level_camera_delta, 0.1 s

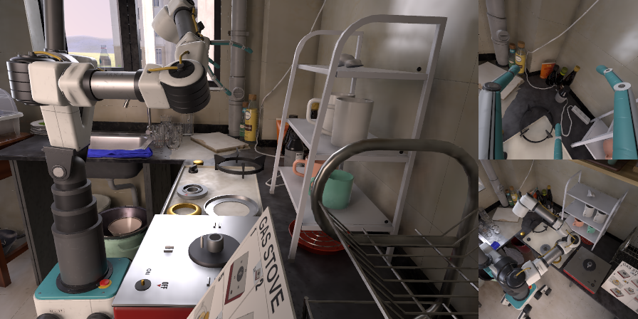R -26 57 1190, 67 47 57, 60 9 -79, 175, tips 0 -96 200, 83 48 200, -83 48 200. Base. Camera 465, 1 32 95, 100 -3 0

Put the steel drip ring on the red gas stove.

R503501494501500500500 B500498500
